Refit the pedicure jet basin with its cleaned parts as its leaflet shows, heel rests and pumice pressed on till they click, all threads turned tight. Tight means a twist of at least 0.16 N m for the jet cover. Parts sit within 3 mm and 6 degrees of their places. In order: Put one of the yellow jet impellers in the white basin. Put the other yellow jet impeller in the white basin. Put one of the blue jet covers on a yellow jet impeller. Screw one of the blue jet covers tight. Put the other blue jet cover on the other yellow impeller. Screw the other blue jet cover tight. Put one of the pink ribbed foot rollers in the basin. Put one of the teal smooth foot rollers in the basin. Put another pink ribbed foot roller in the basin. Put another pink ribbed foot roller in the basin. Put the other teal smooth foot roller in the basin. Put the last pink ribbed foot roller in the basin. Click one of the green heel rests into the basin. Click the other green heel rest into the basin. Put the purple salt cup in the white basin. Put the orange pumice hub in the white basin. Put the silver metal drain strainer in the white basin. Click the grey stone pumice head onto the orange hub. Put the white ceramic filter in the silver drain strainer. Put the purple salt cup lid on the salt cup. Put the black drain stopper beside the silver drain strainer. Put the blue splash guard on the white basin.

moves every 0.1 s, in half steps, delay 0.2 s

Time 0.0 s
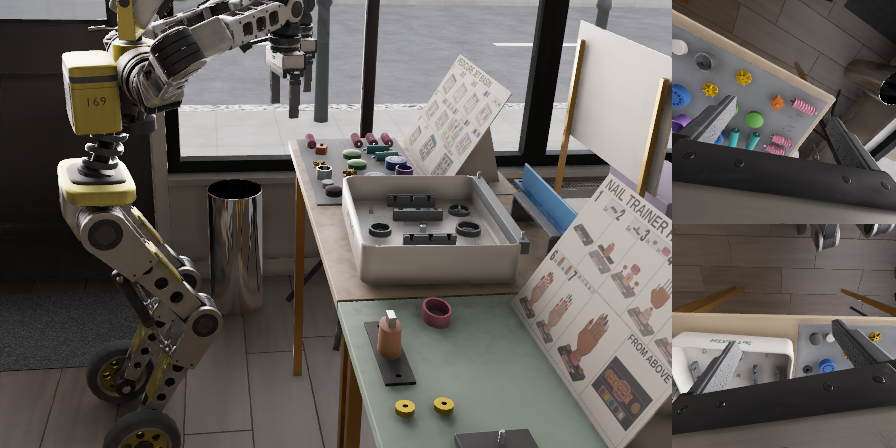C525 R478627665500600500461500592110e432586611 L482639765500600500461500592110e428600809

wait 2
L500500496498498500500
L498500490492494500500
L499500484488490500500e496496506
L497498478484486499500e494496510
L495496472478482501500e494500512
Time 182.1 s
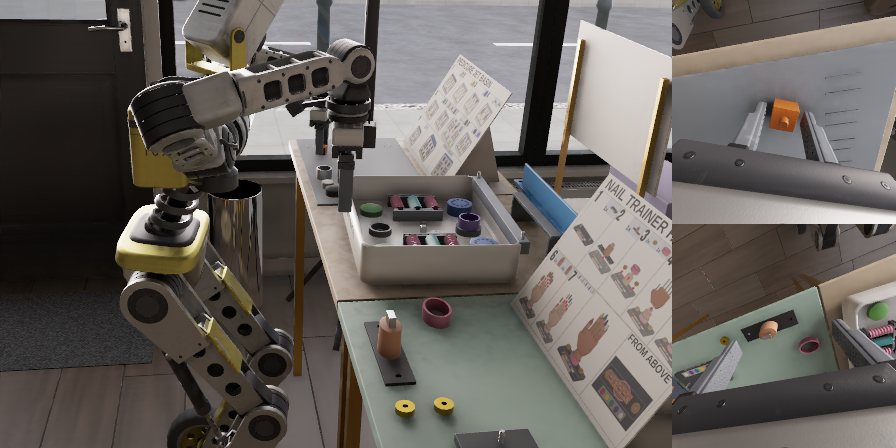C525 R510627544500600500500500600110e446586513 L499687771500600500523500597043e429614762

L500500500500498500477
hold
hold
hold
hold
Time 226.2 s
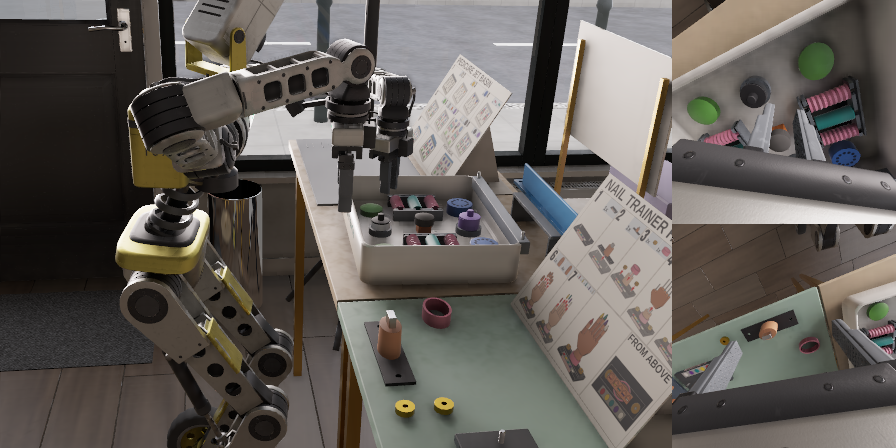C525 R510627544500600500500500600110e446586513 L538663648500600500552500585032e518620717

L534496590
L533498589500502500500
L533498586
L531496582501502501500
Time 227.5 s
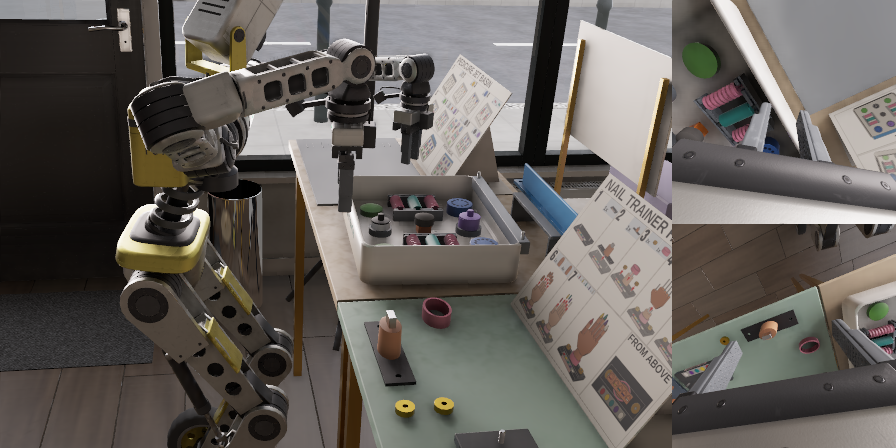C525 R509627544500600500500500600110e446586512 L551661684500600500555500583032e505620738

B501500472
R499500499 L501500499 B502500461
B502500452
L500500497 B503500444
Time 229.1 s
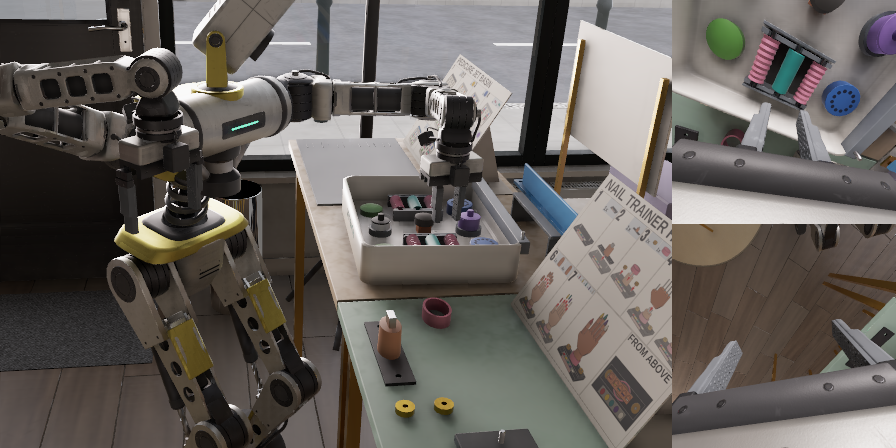C525 R438627516500600500565500576110e369587533 L561661596500600500596500528032e560620667

B501500476
B500500488
R502500500 L502500502
L502500502
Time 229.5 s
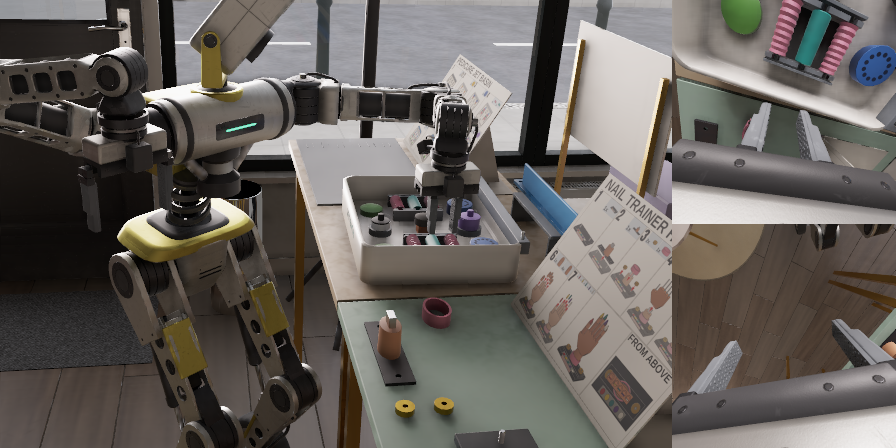C525 R429627517500600500570500571110e362586538 L558661586500600500598500520032e562620657

hold
hold
hold
L520496516
L542490534500502500500
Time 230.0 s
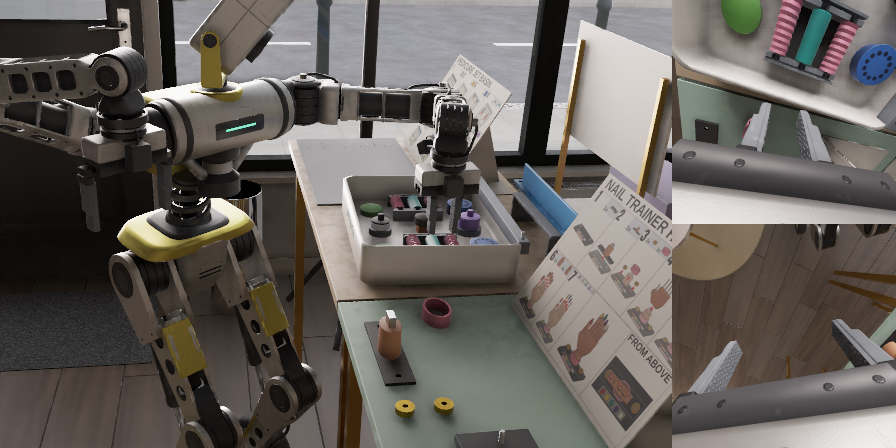C525 R429627516500600500570500571110e362586538 L558661587500600500598500520032e562620657

L564486552500504500500
L576482562
L582480566500502500500
L584480568500502500500
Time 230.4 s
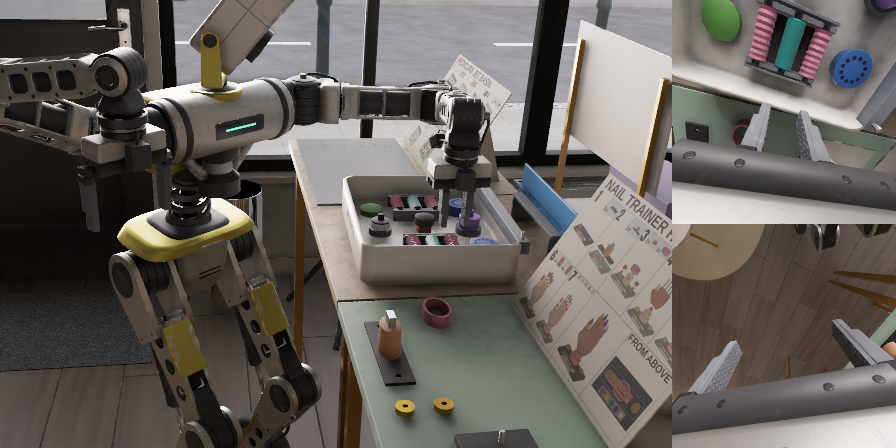C525 R429627516500600500570500571110e362586538 L568659596500600500598500519032e563619667

L584482570500502500500
L584482568500504498500e494486536
L584482568
L584480570502502500500
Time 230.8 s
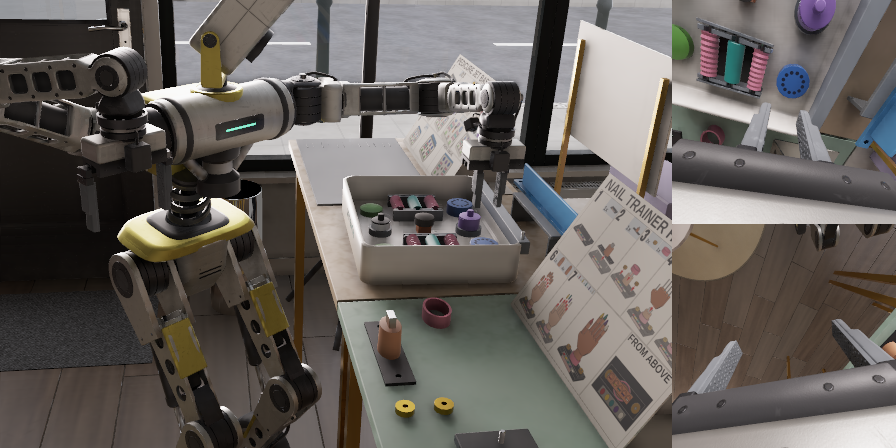C525 R429627516500600500570500571110e362586538 L587654611499600500599501517032e561618677

L584480570502502500500
L584480568500502498500
L584482566500502498500
L580482562500504498500
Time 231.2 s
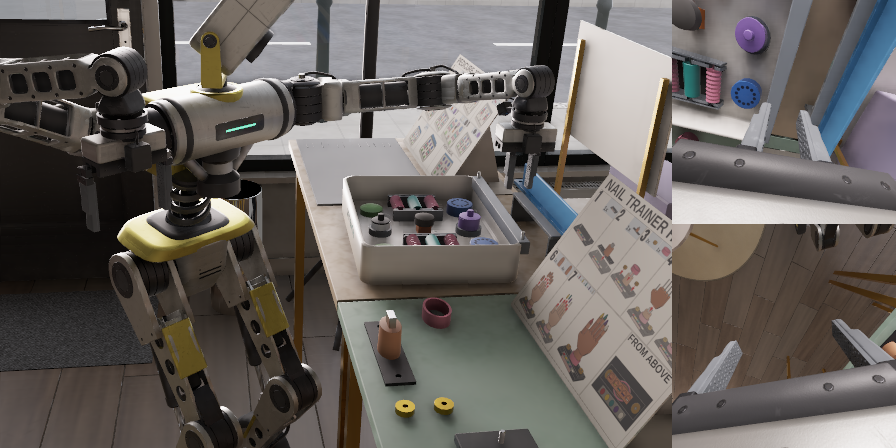C525 R429627516500600500570500571110e362586538 L605650626499600500599501515032e561616679

L566486552
L550488540502502498500
L528494520
L510498504
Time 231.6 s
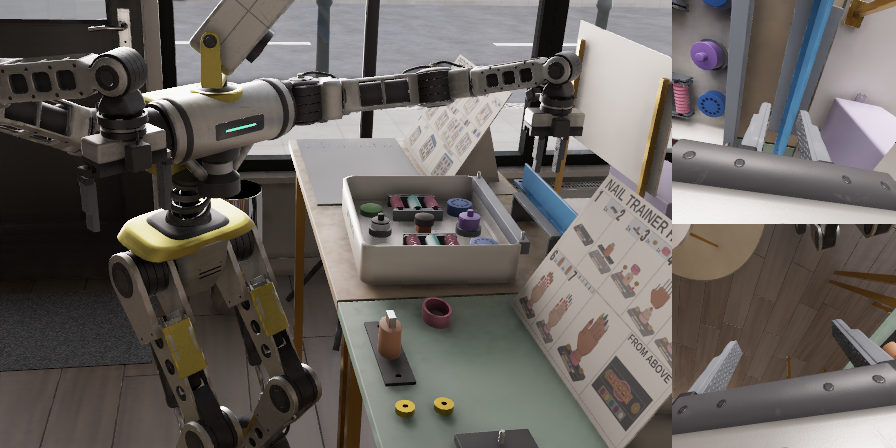C525 R429627517500600500570500571110e362586538 L621646640499600500599501513032e562612673

hold
hold
L500538500
L500574500e500528524
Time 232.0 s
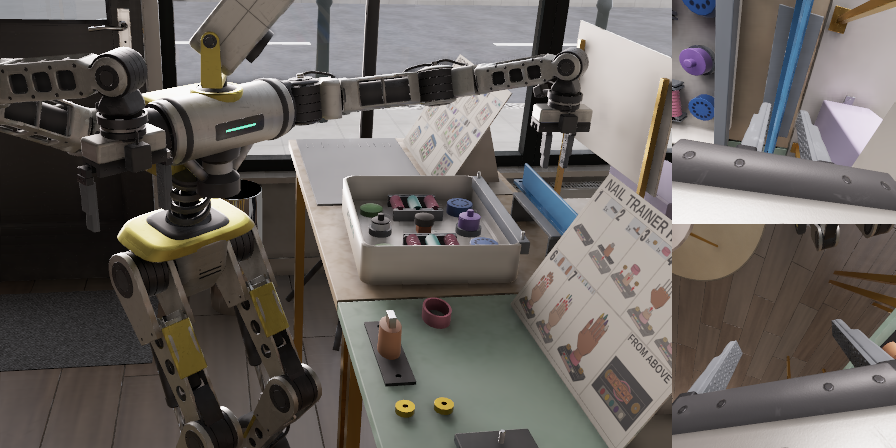C525 R429627516500600500570500571110e362586538 L623646641500600500599500512032e562612672

L502576500
L500560500
L498542498
L500528500
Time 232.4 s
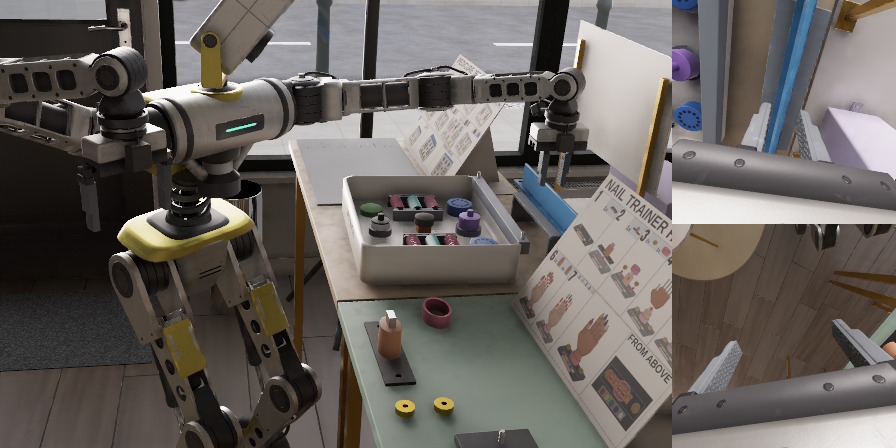C525 R429627517500600500570500571110e362586538 L623659641500600501599500513032e561618676

L500514500
hold
hold
L500498500500500500468
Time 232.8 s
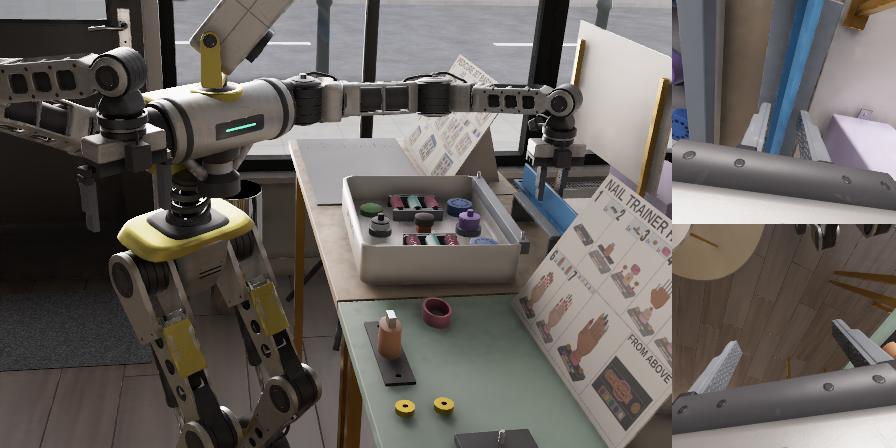C525 R429627516500600500570500571110e362586538 L623665641500600500599500513032e561620677

hold
hold
hold
L500500500
hold
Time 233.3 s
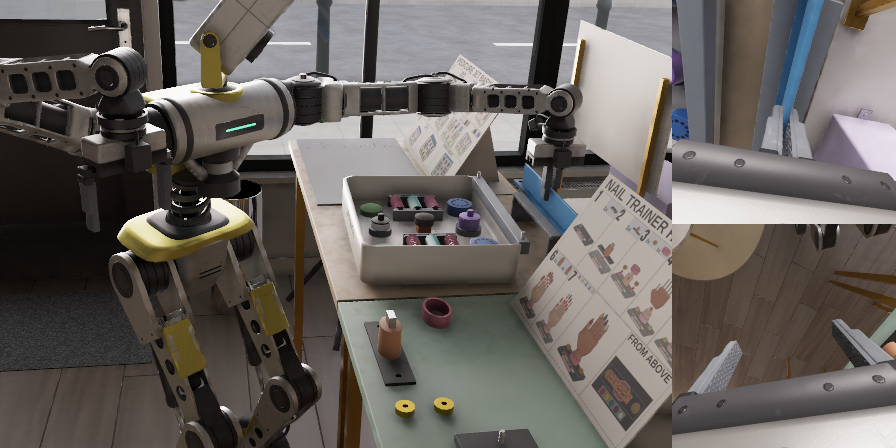C525 R429627516500600500570500571110e362586538 L623664641500600500599500513006e561620677

hold
hold
hold
L500500502
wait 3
L486484500
L466466498500502500500
L444454494
L426452492
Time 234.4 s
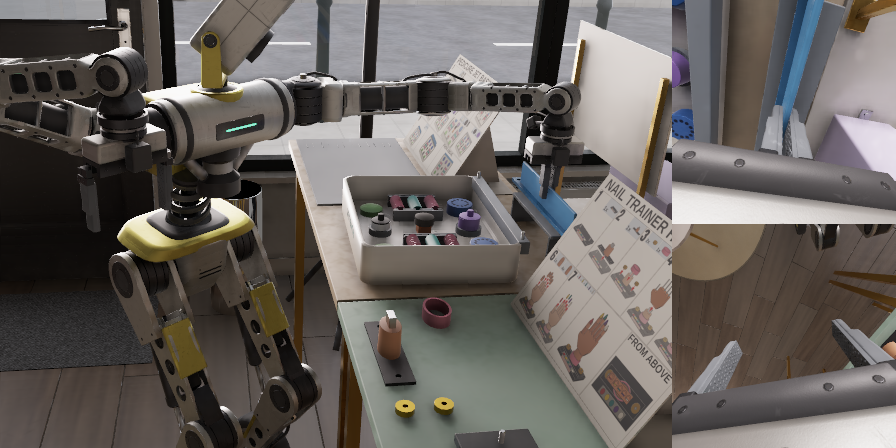C525 R430627516500600500570500571110e362586538 L620661641500600501599500512006e561619681

L414456490498502502500
L414466492498504502500
L432490494
L454512494500502502500
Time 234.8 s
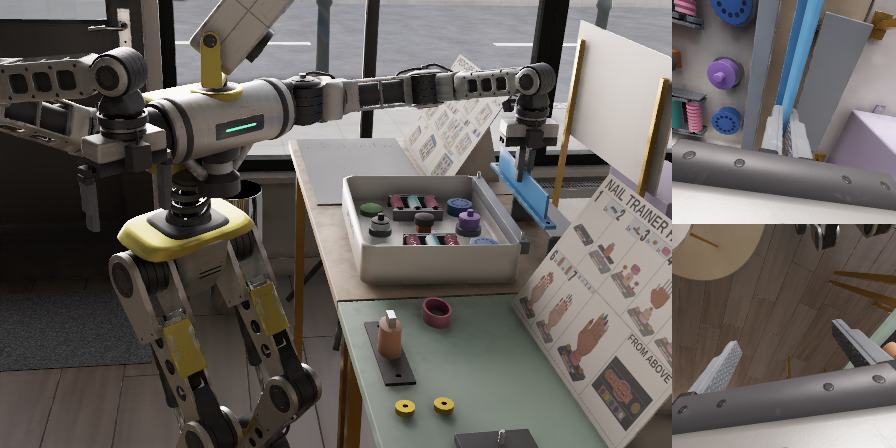C525 R429627516500600500570500571110e362586538 L602652639501600500599499510006e557618692

L476514496
L492506500
hold
hold
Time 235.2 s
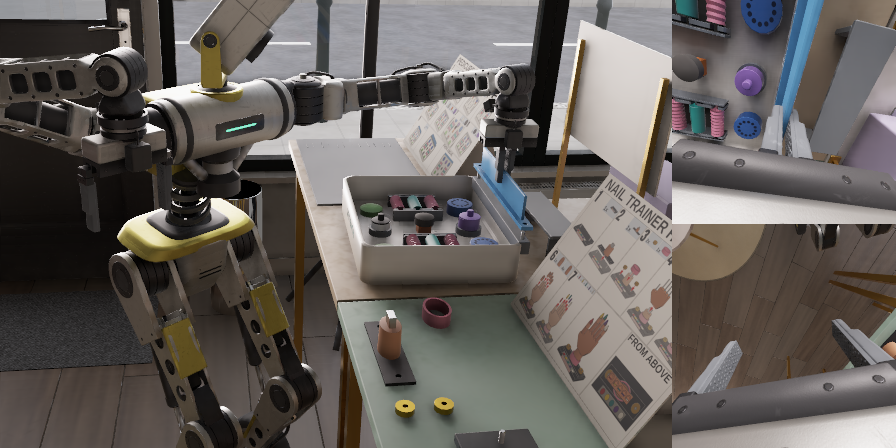C525 R429627516500600500570500571110e362586538 L596654639500600500600500509006e555619695

L500502498
L500508498
L500512500
L500514502
L500518500
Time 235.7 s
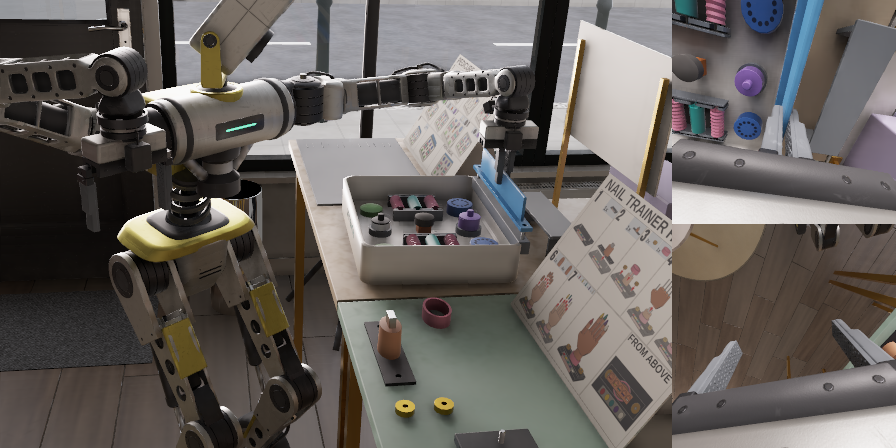C525 R429627516500600500570500571110e362586538 L596656638500600500600500509006e555620695

L500522500
L500516500
hold
hold
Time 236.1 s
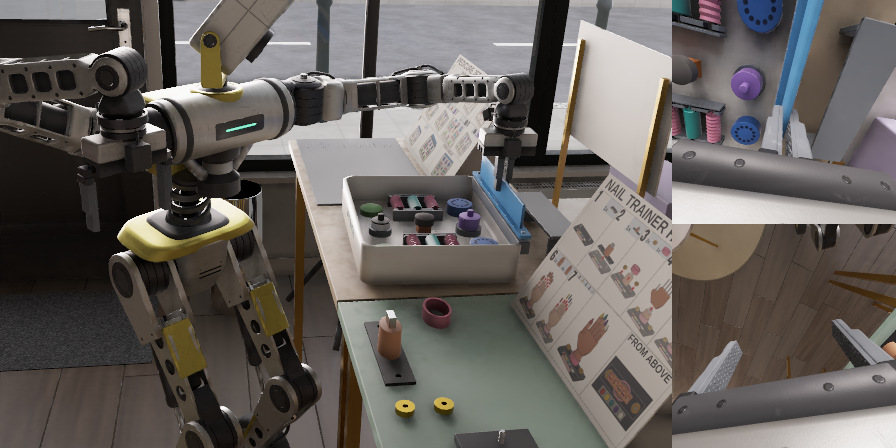C525 R429627516500600500570500571110e362586538 L596660639500600500600500509006e555620696

hold
L500500500500500500519
hold
hold
hold
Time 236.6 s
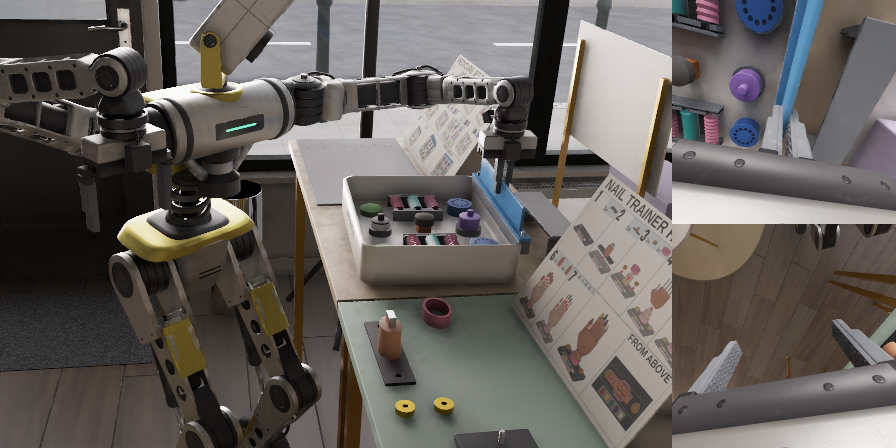C525 R429627516500600500570500571110e362586538 L596660639500600500600500509020e555620696

hold
hold
L494476502
L486450504
L464436512
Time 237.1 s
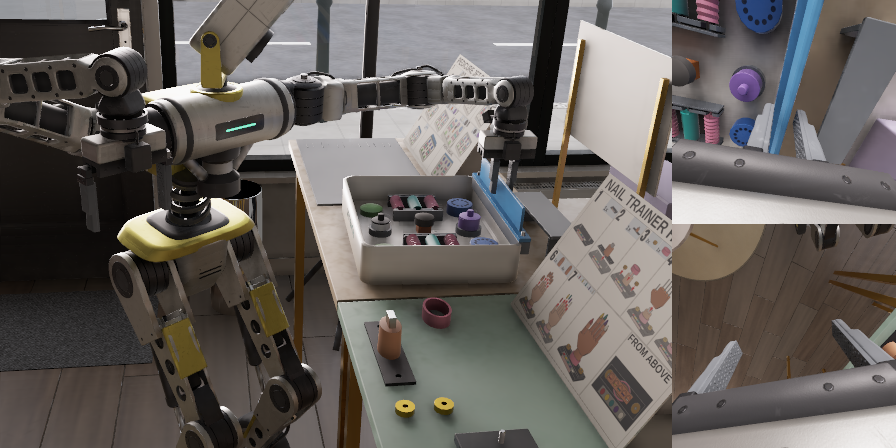C525 R429627516500600500570500571110e362586538 L596658639500600500600500509025e555620696

L440434520500500500540
L420446528500500500540
L410462530500500500540
L424478526500500502540
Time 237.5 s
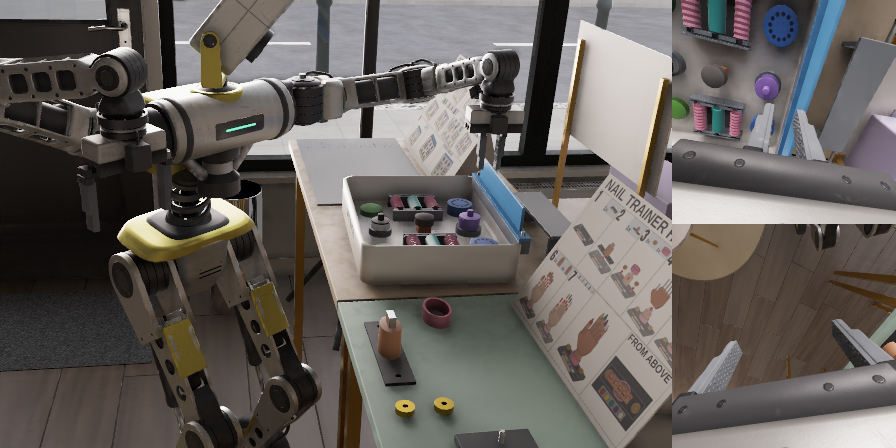C525 R429627516500600500570500571110e362586538 L584645642501600500600499509055e552618701

L442486520500500502535
L450490516
L454490514
L468492510e488494512
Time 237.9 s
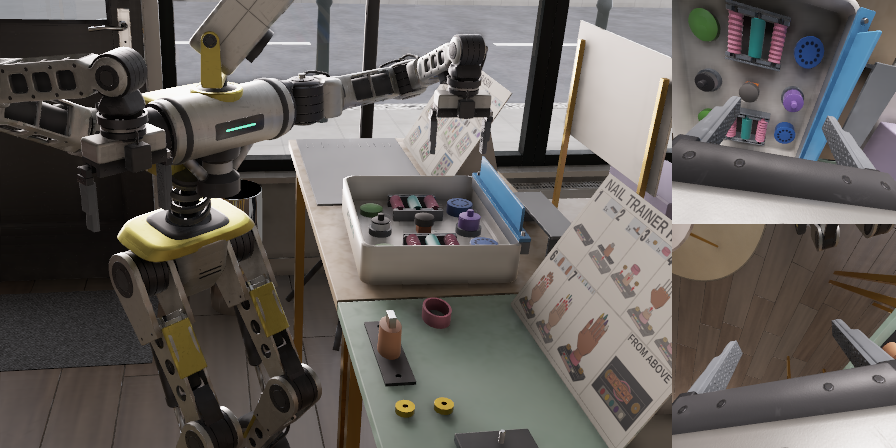C525 R429627516500600500570500571110e362586538 L569641647501600500600499509100e547618708

L482496506e494496508
L488498504e496498504
L490498504e498500502
L490498504e498500502
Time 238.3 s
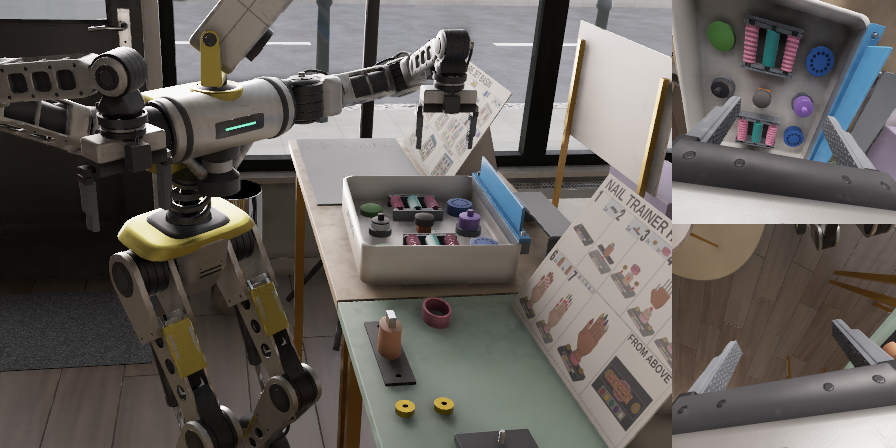C525 R429627516500600500570500571110e362586538 L564640649500600500600500509100e545617711

L490498504e496502502
L490498502e498500502
L488498502e496500502
L488498502e496500504
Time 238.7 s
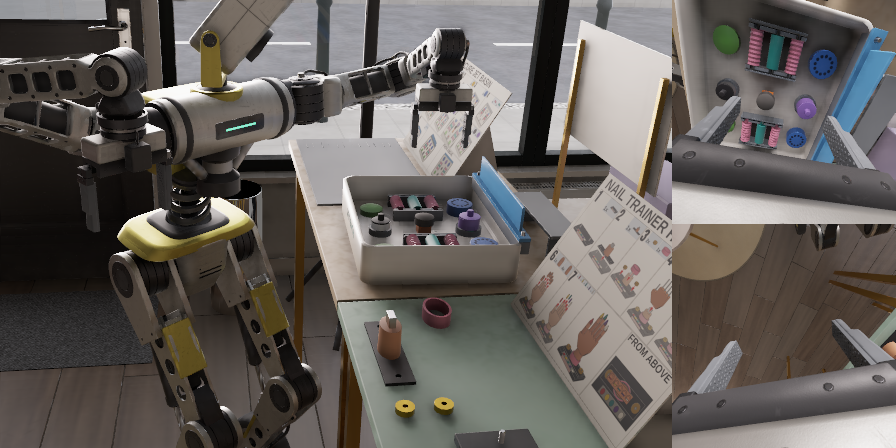C525 R429627517500600500570500571110e362586538 L562639649500600500600500509100e545617711

L490498504e496502504
Le496502502
L498500500e498502502
Le500502500
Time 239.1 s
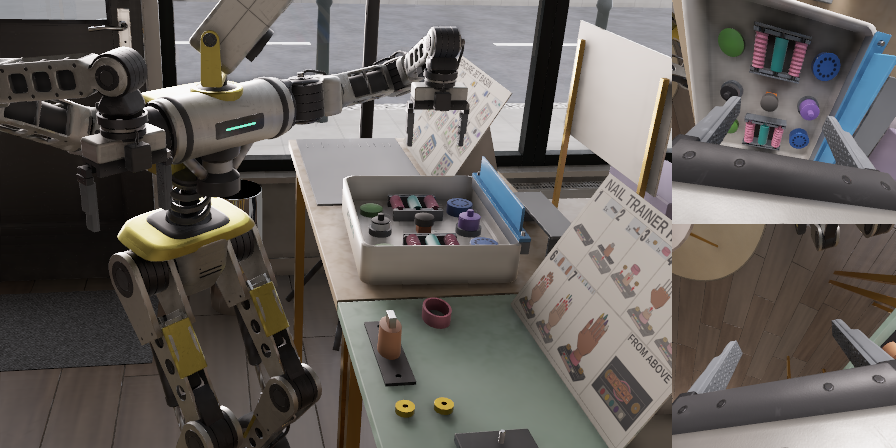C525 R429627516500600500570500571110e362586538 L560639650500600500600500509100e544617712

Le500502500
Le500502500
Le500502500
Le498502498
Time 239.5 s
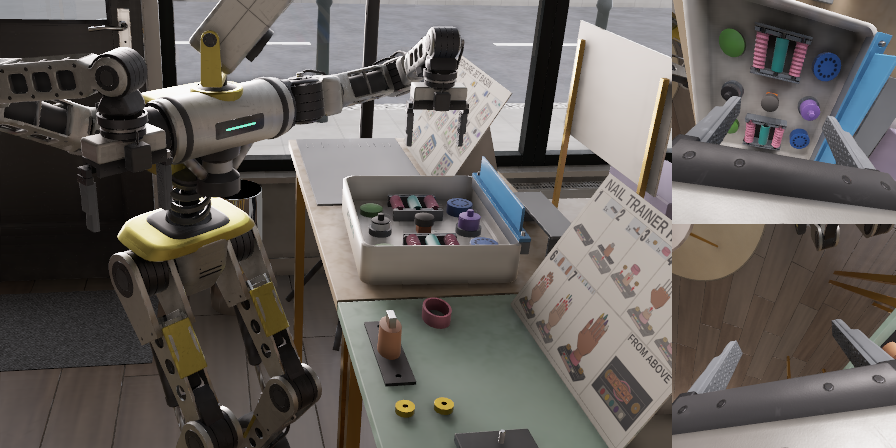C525 R429627516500600500570500571110e362586538 L560639650500600500600500509100e544617712

Le498502498
Le498502498
Le498500498
Le498500498
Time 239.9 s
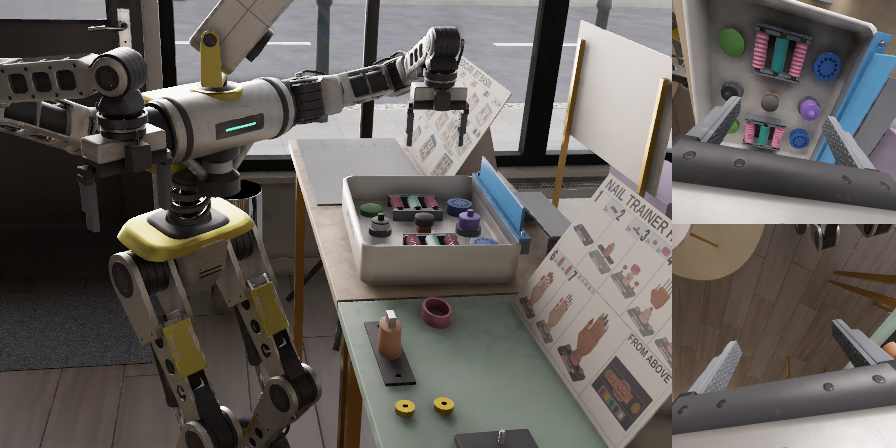C525 R429627516500600500570500571110e362586538 L560639650500600500600500509100e544617712

Le500500500
Le498502500
Le498502500
Le500500500
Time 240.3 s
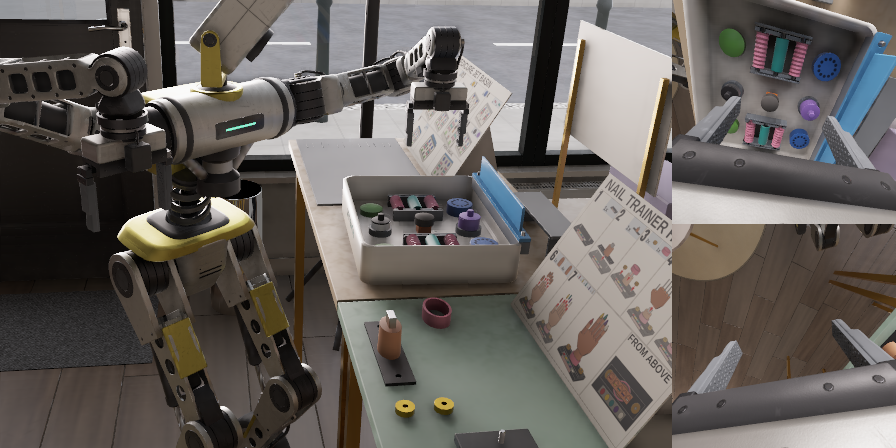C525 R429627516500600500570500571110e362586538 L560639650500600500600500509100e544617712

Le498500498
Le500500500
Le500500500
hold
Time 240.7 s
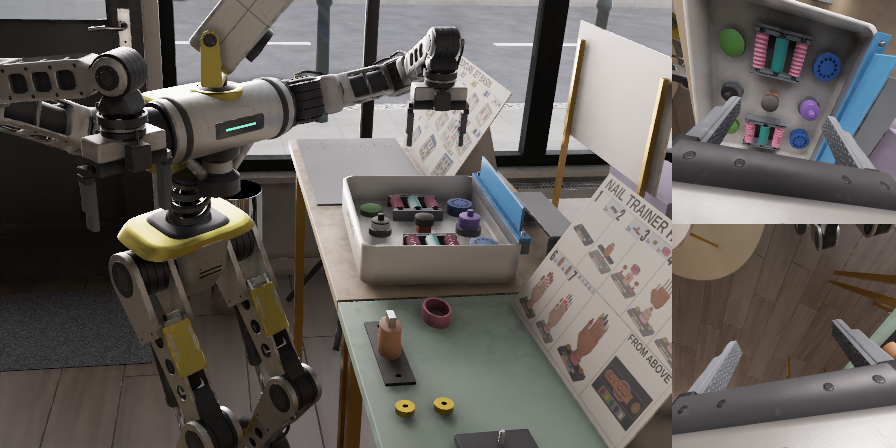C525 R429627516500600500570500571110e362586538 L560639650500600500600500509100e544617712

hold
hold
hold
hold
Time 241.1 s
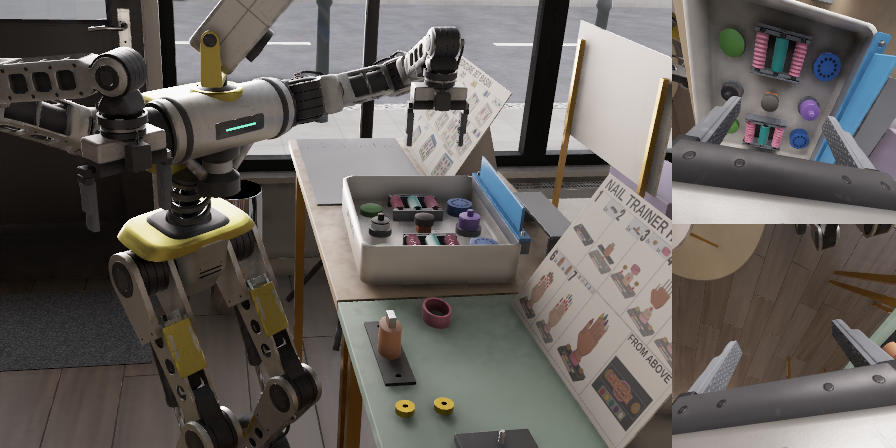C525 R429627516500600500570500571110e362586538 L560639650500600500600500509100e544617712

hold
hold
hold
hold
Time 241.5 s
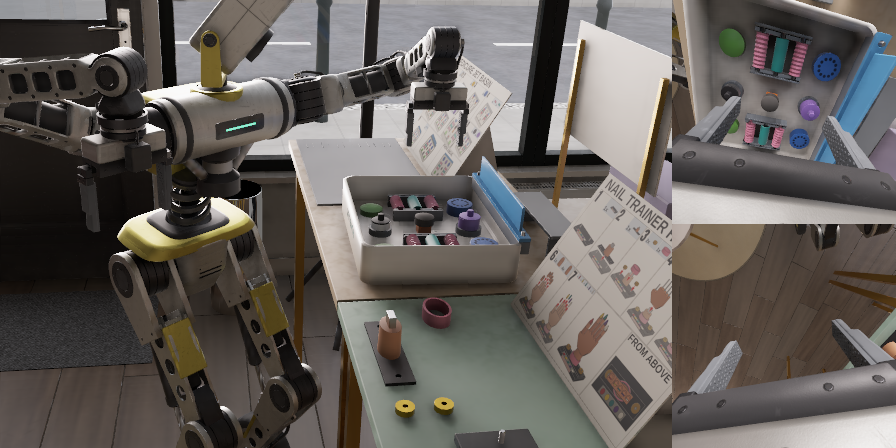C525 R429627516500600500570500571110e362586538 L560639650500600500600500509100e544617712

done
